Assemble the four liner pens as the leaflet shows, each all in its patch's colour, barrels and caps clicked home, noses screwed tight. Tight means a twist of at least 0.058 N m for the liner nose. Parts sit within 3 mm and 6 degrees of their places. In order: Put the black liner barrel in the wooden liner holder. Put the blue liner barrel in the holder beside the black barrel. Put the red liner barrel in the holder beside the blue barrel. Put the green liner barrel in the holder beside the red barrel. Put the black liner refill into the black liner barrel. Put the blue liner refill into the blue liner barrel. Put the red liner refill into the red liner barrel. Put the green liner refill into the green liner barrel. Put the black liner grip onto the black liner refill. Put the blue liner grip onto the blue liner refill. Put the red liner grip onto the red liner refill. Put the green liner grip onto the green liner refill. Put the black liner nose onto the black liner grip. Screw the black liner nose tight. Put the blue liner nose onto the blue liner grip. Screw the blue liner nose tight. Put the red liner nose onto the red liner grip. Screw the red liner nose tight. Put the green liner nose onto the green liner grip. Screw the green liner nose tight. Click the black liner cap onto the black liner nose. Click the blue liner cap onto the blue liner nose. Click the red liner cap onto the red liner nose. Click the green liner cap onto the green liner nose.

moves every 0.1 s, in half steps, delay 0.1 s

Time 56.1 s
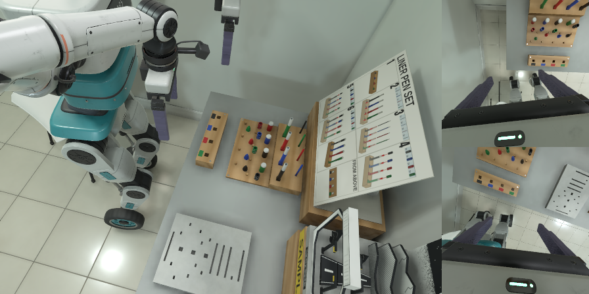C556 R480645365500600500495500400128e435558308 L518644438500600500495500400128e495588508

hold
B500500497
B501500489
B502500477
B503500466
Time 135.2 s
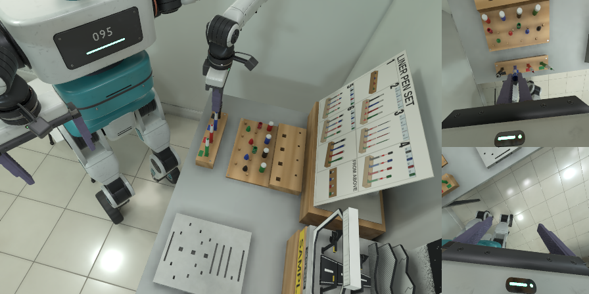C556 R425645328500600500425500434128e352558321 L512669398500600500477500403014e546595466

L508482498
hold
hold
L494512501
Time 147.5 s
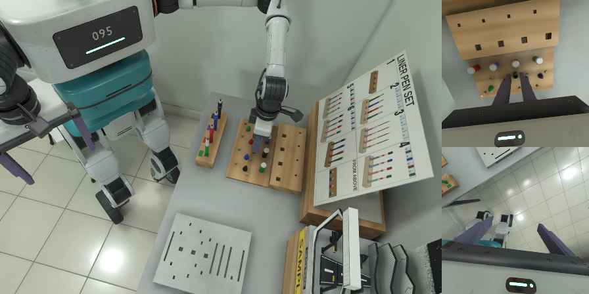C556 R424645328500600500425500434128e352558321 L548698381500600500477500403024e548606452

L499520502
L500518500
L501510498
hold
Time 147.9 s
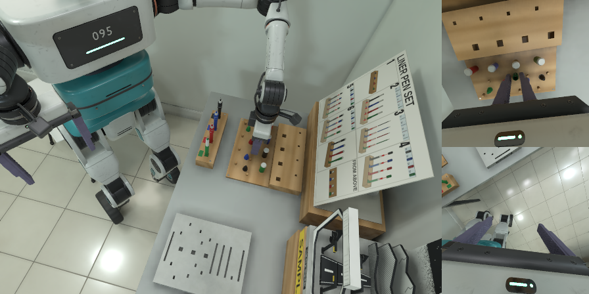C556 R425645328500600500425500434128e352558321 L548701381500600500477500403024e548607451

hold
L500500500500500500476
hold
hold
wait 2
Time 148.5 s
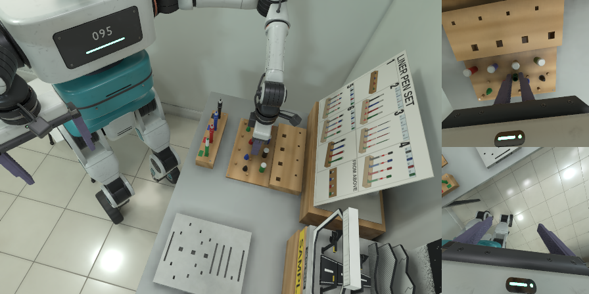C556 R424645328500600500425500434128e352558321 L548702381500600500477500403015e548607451

hold
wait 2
L500480500
L497458501
L489442498
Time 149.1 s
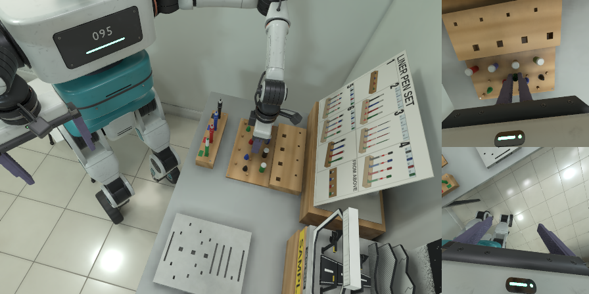C556 R425645328500600500425500434128e352558321 L548699381500600500477500403014e548607451

L478436493
L460436484e497468486
L438442478e496466476
L428444476
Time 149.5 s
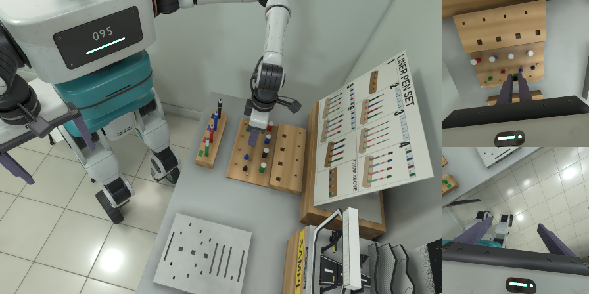C556 R425645328500600500425500434128e352558321 L541685378501600500477500403014e548601452

L426444475
L427444473
L426446475
L426452479
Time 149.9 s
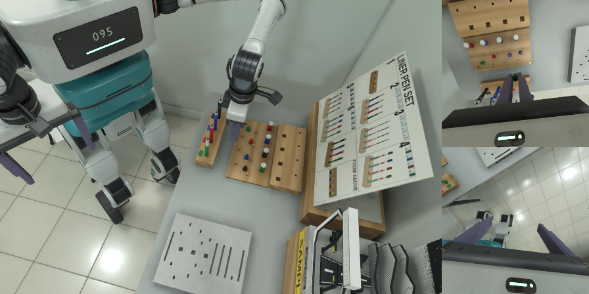C556 R425645328500600500425500434128e352558321 L524672373501600500477500403014e546595445

L427462485e487470464
L438480497
L456494503
L476500504
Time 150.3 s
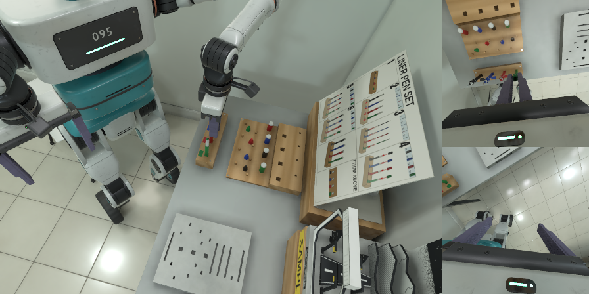C556 R424645328500600500425500434128e352558321 L510666371501600500477500403014e544589437

L493500500
hold
hold
L494514501
L491526504
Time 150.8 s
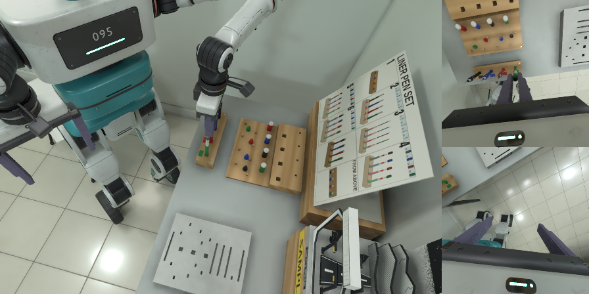C556 R424645328500600500425500434128e352558321 L508666371500600500477500403014e544589436

L493530503
L497526501
L500520500
L500514500
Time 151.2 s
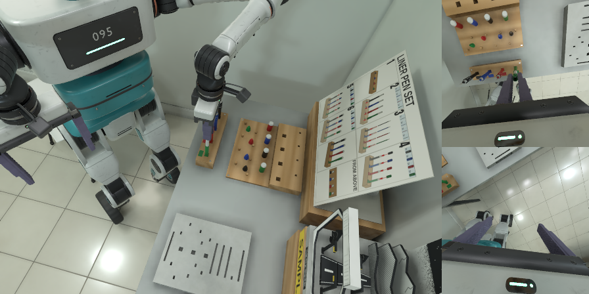C556 R424645328500600500425500434128e352558321 L506671371500600500477500403014e544591435

hold
hold
hold
L500510500
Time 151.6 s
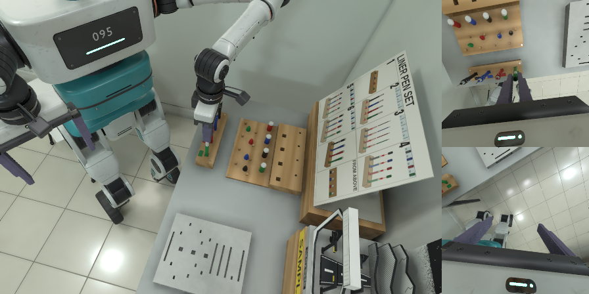C556 R424645328500600500425500434128e352558321 L506673371500600500477500403014e544592435

L500522500
L500528500
L501526498
L500520500
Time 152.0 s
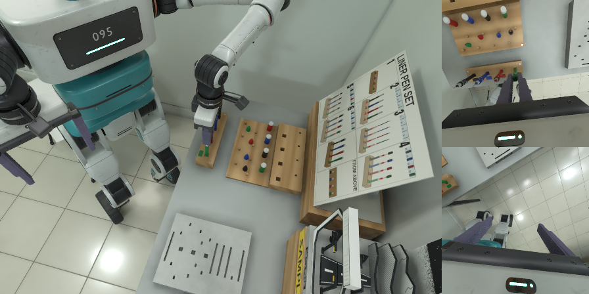C556 R425645328500600500425500434128e352558321 L506678371500600500477500403014e545594434

L500516500
hold
hold
hold
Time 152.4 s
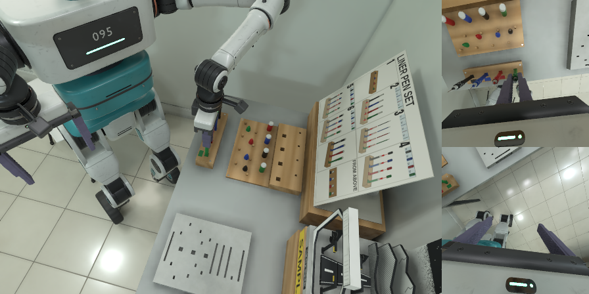C556 R424645328500600500425500434128e352558321 L506681371500600500477500403014e545596433

L500500500500500500510
hold
hold
hold
hold
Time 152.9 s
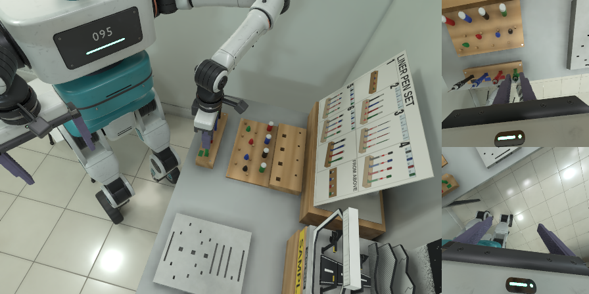C556 R424645328500600500425500434128e352558321 L506681371500600500477500403024e545596433

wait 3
L519500496500500500497
L541500491500502500500e503498514
L563506485499510502500e504502517
L581514480500524500500
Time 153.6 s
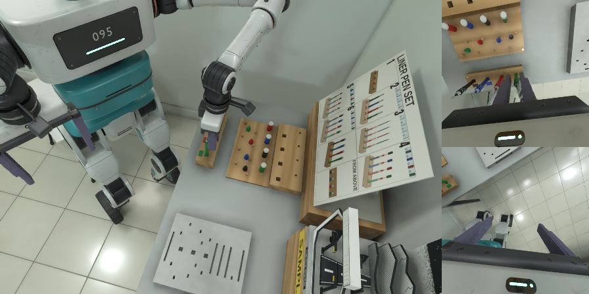C556 R424645328500600500425500434128e352558321 L512681370500600500475500403021e545596435

L587528479500546500500
L582540478498568499500
L578546481499578497500
L569548484499572497500
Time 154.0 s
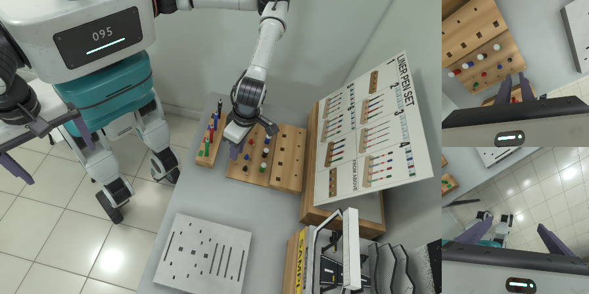C556 R425645328500600500425500434128e352558321 L531688365499600500439500421021e546600436

L542548489498544499500
L518540495
L503522499
L500506500
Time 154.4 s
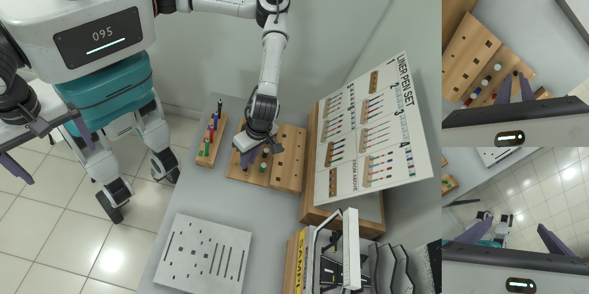C556 R425645328500600500425500434128e352558321 L539697363499600500420499440021e546607435

hold
L500500500
L500502500
L500514500
L500528500
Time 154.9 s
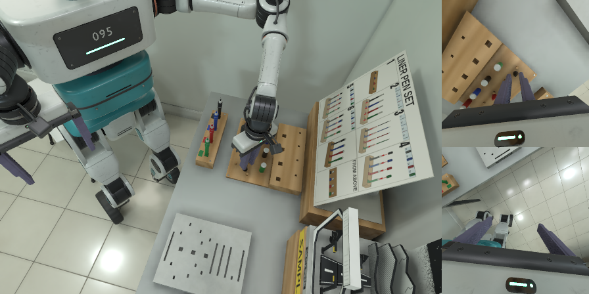C556 R424645328500600500425500434128e352558321 L539698363500600500420500440021e546607435

L499530497500502500500
L498526499e500506493
L500516500
hold
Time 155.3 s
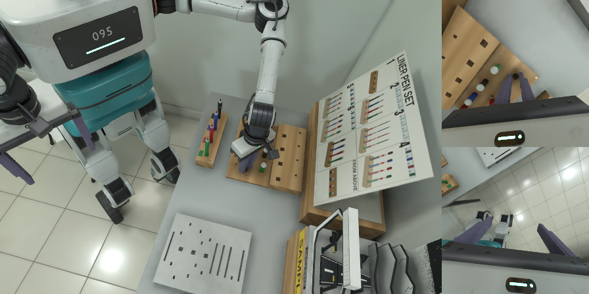C556 R425645328500600500425500434128e352558321 L539704363500600500420500441021e546610433

L500500500
L500498500500500500479
hold
L500500500
hold
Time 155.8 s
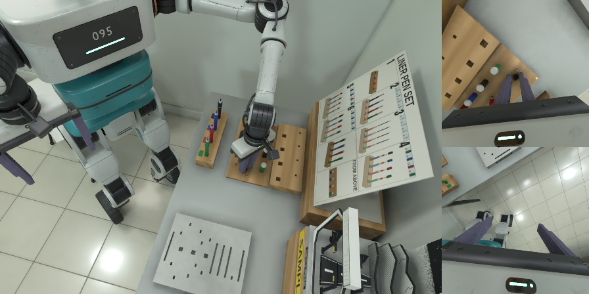C556 R424645328500600500425500434128e352558321 L539704363500600500420500441020e546610433

hold
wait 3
L500478500
L499454502500494500500
L497444508500464500500
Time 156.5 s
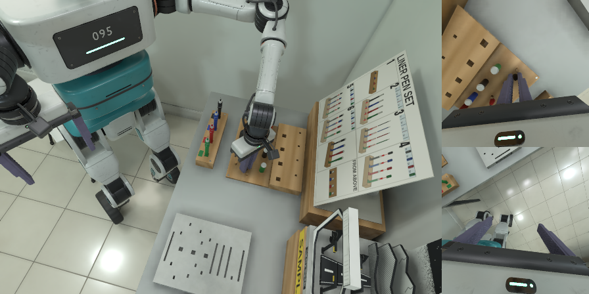C556 R425645328500600500425500434128e352558321 L539702363500600500420500441013e546609433

L496446518500432500500
L488452538502416501500
L483460553502408501500e504470550
L481466561500404500500
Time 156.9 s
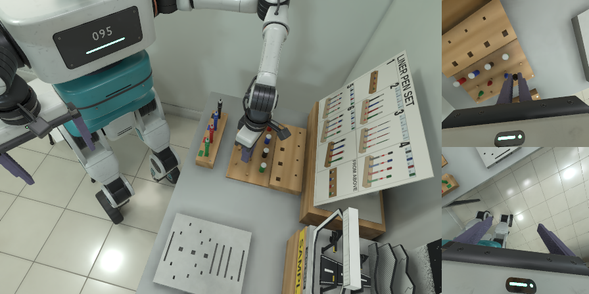C556 R425645328500600500425500434128e352558321 L537690368500600500453500412013e547603440

L480466563502402501500
L480466563501402503500
L480466563501402503500
L479466564502402501500e493488560
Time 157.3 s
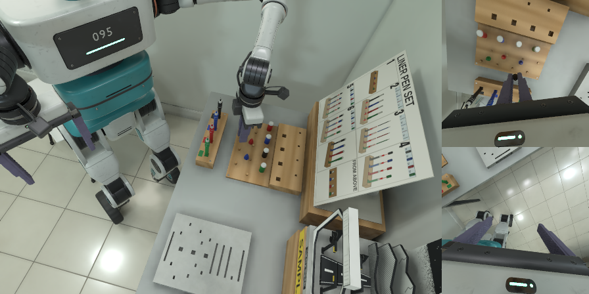C556 R425645328500600500425500434128e352559321 L533683381500600499526499403013e547599454

L479468564502404501500e491490560
L480468563502404501500e488494561
L480466563502402501500e486502564
L480466563502402501500e482502562
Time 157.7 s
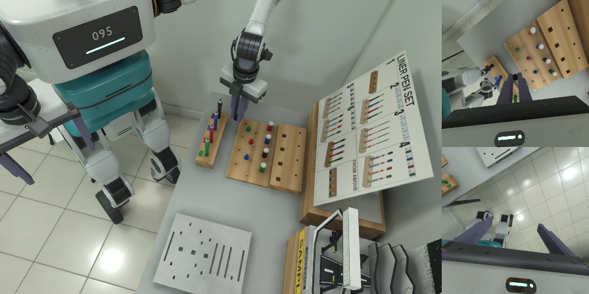C556 R424645328500600500425500434128e352558321 L529675396500600499585499447013e545597468

L478470562502404501500
L467478553502404501500
L457486542502408501500
L458494530502430501500
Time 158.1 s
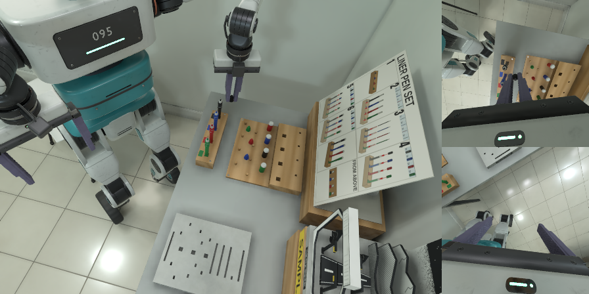C556 R425645328500600500425500434128e352558321 L523668409500600499598500519013e541599482

L462500519502458501500
L476502508500480500500
hold
hold
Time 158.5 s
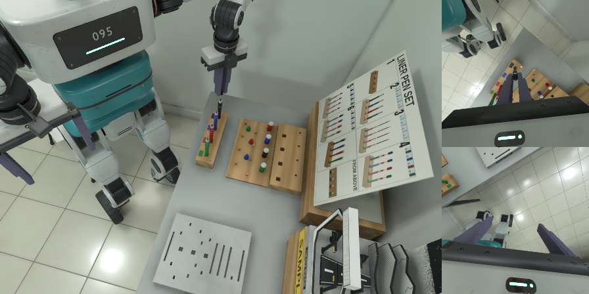C556 R424645328500600500425500434128e352558321 L515668414500600500585500553013e540600484

hold
L503514495
L506528490
L505530492
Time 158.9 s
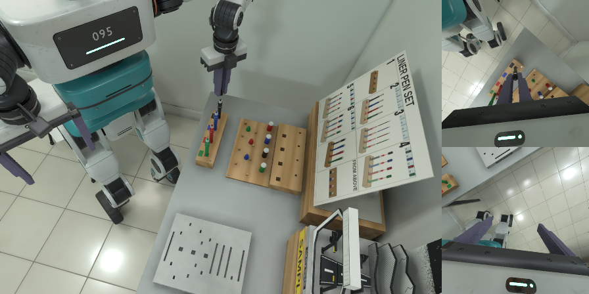C556 R424645328500600500425500434128e352558321 L515669413500600500585500553013e541600484

L501526498
L499520502
L500514500
hold
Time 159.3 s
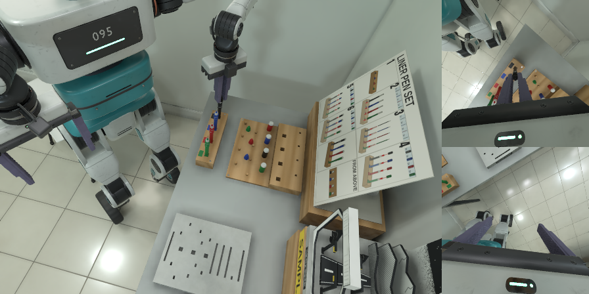C556 R424645328500600500425500434128e352558321 L516675412500600500585500553013e541601483

hold
L500502500500546500500e499494497
L500502500500592500500
L500502500500606500500
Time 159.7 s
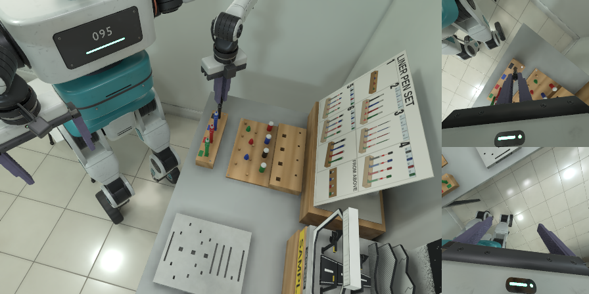C556 R424645328500600500425500434128e352558321 L516676412500600500591500541013e541601482

L500502500500606500500
L500502500500608500500e499496502
L502502501500608500500
L500502500500608500500
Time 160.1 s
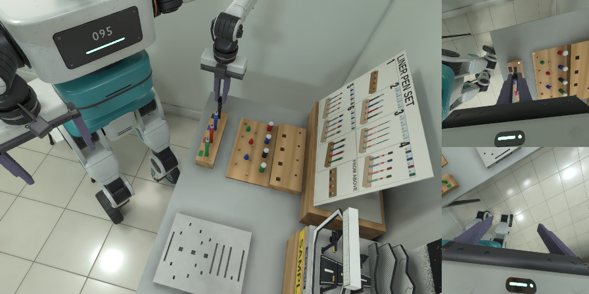C556 R424645328500600500425500434128e352558321 L516676412500600500592500461013e541601482

L501502498500606500500
L501502498500606500500
L500502500500608500500e499498497
L500502500500608500500
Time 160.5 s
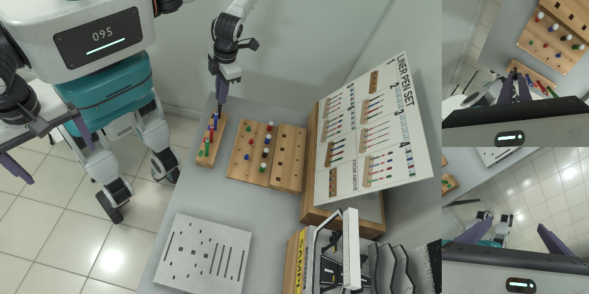C556 R424645328500600500425500434128e352559321 L516676412500600500534500406013e541602482

L500502500500606500500
L502502501500606500500
L502502501500606500500e499498502
L500502500500606500500
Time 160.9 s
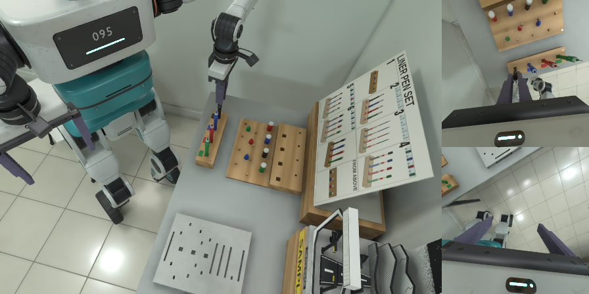C556 R424645328500600500425500434128e352558321 L516676412500600500454500411013e541602483

L500502500500606500500
L500502500500606500500
L500502500500600500510e500498500
L500502500500562500507
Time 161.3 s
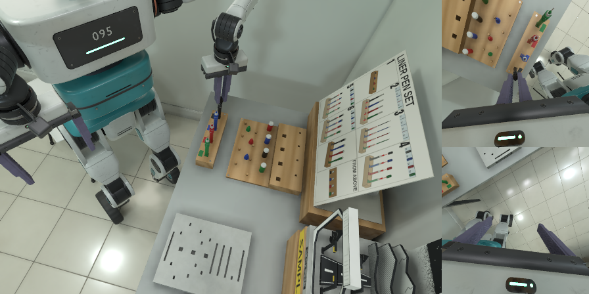C556 R424645328500600500425500434128e352558321 L516676412500600500404500473013e541602483

L500502500500520500500
hold
hold
hold
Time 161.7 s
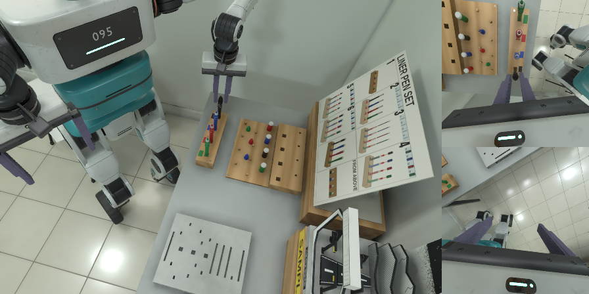C556 R424645328500600500425500434128e352558321 L516676412500600500400500501023e541601482

L500500500500492500500
L500500500500454500500
L502500501500412500500
L502500501500394500500
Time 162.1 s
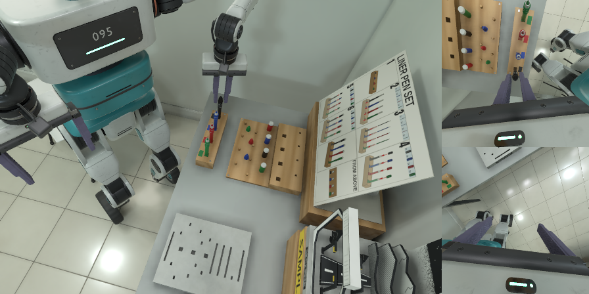C556 R424645328500600500425500434128e352558321 L516676412500600500401500485020e541602482

L500500500500392500500e499494497
L498500499500392500500
L501500498500392500500
L500500500500392500500
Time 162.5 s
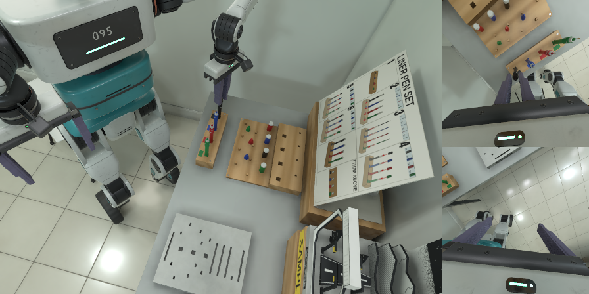C556 R425645328500600500425500434128e352558321 L516676412500600500444500417020e541601482

L500500500500392500500e500496504
L500500500500392500500
L500500500500392500500
L500500500500392500500
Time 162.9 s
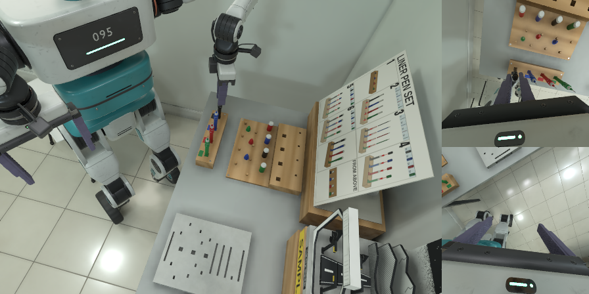C556 R424645328500600500425500434128e352559321 L516676412500600500524500403020e541601482

L500500500500392500500e500496500
L500500500500392500500
L500500500500392500500
L500500500500392500500
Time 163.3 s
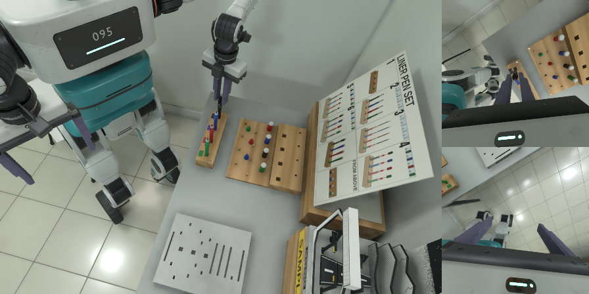C556 R425645328500600500425500434128e352558321 L516676412500600500588500453020e541601482

L500500500500392500500e499496497
L500500500500392500500
L500500500498392499500
L500500500500392500500
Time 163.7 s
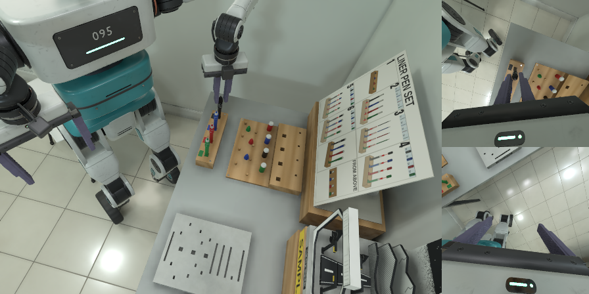C556 R424645328500600500425500434128e352558321 L516676412500600500594500533020e541601482

L500500500500392500500e499496497
L500500500500392500500
L500500500500392500500
L500500500500392500500
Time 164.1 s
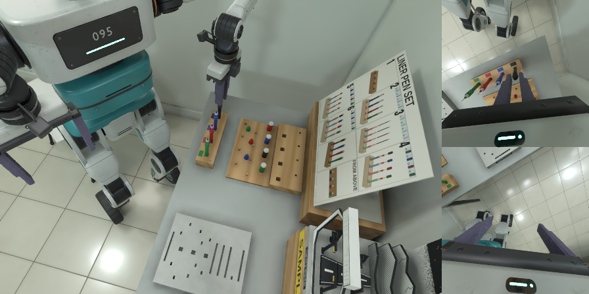C556 R424645328500600500425500434128e352558321 L516676412500600500539500592020e541601483

L500500500500392500500e499494497
L500500500500392500500
L500500500500400500500
L500500500502438501500
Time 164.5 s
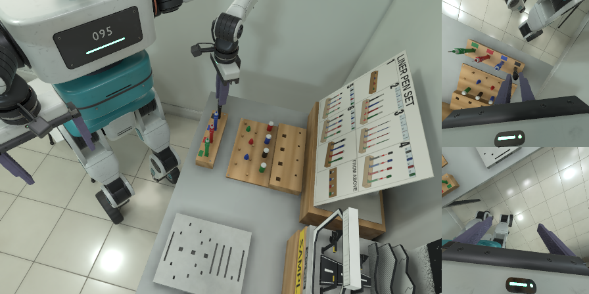C556 R425645328500600500425500434128e352558321 L516676412500600500457500590020e541601483

L500500500
L500500500500498500500
L500500500500500500479
hold
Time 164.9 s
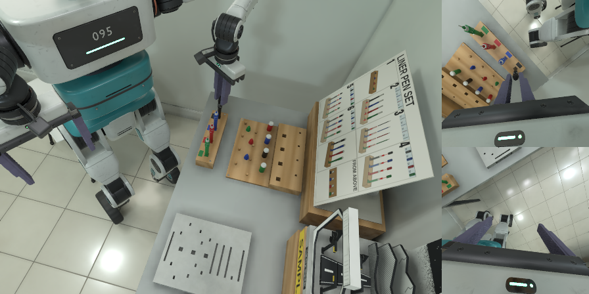C556 R424645328500600500425500434128e352558321 L516676412500600500434500575020e541601483

hold
hold
hold
hold
hold
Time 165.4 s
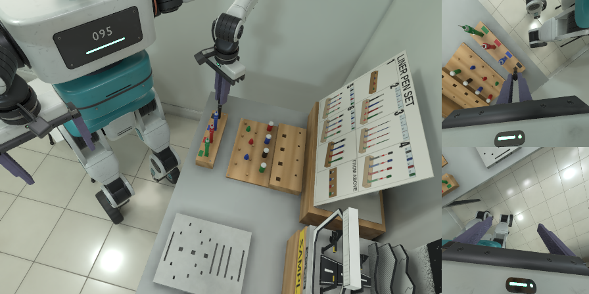C556 R424645328500600500425500434128e352558321 L516676412500600500434500575014e541601482

hold
L500500500500546500500
L500500500500594500500
L500500500500608500500e500496500
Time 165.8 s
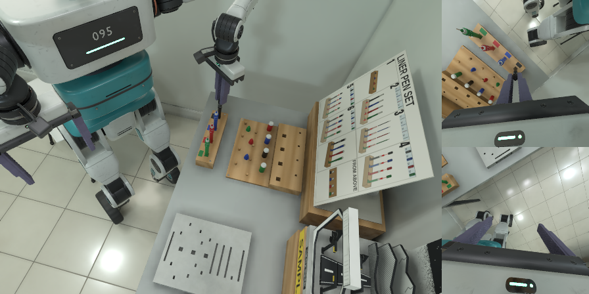C556 R424645328500600500425500434128e352558321 L516676412500600500446500584014e541601482

L500500500500608500500
L500500500500608500500
L500500500500608500500
L500500500500608500500e501498503
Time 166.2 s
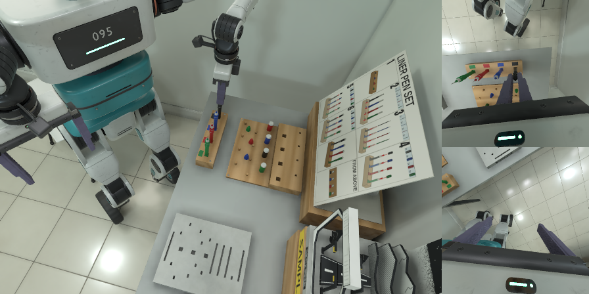C556 R424645328500600500425500434128e352558321 L516676412500600500526500597014e541601482

L500500500500608500500
L500500500500608500500
L500500500500608500500e501498503
L502500501500608500500
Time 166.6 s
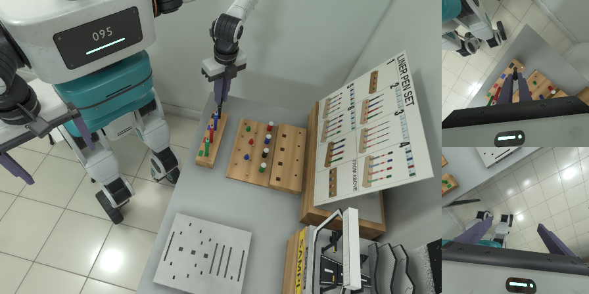C556 R424645328500600500425500434128e352558321 L516676412500600500589500545014e542601482

L500500500500608500500
L500500500498608499500
L500500500498608499500e498494503
L502500501500608500500
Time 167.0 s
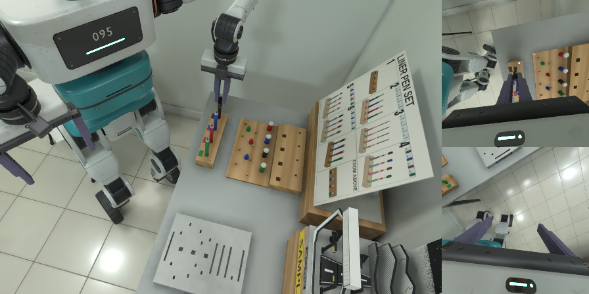C556 R425645328500600500425500434128e352558321 L516676412500600500593500464014e541602482

L501500498500608500500
L500500500500608500500
L500500500498608499500
L500500500498608499500
